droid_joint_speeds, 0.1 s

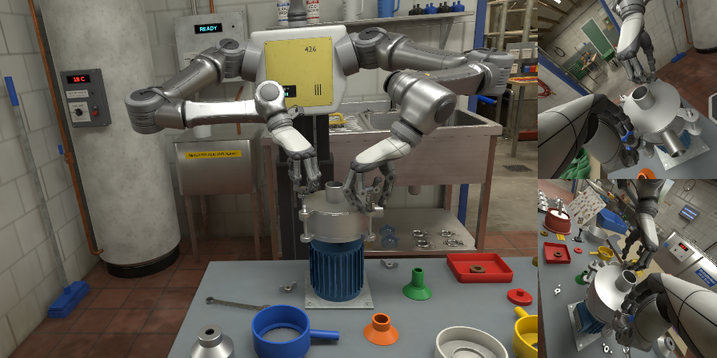R joints 64 41 -77 127 35 -72 68, 542 11 266, 0 0 -100, 82 58 1, 33, tips 15 26 134, 25 75 135, 7 75 135, -11 44 71. L joints 63 54 -60 97 101 -60 -37, 655 157 266, 0 0 -100, -9 100 0, 32, tips 15 -26 134, 25 -75 135, 7 -75 135, -11 -43 71. Torso joints 823. Base. Camera 1456 42 602, -94 -12 -32, -10 99 -7

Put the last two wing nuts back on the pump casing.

[0.15, 0.08, 0.12, 0.09, 0.25, -0.04, -0.05, 0.68, 0.000, 0.000, 0.000, 0.000, 0.000, 0.000, 0.000, 0.000, 0.000, 0.000, 0.000, 0.000, 0.07, 0.15, 0.08, 0.21, 0.03, -0.04, 0.23, 0.68, 0.000, 0.000, 0.000, 0.000, 0.000, 0.000, 0.000, 0.000, 0.000, 0.000, 0.000, 0.000, 0.000, 0.000, 0.000, 0.00]
